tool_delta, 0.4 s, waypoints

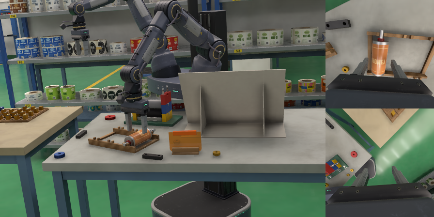R -440 243 2156, 0 100 0, -63 0 77, 70. L -141 497 1573, 0 100 0, -81 0 59, 66. Base. Camera 565, -2 26 97, 100 8 0

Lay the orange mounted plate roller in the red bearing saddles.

R501500500500500500500 L501500533500500500510 B500500499
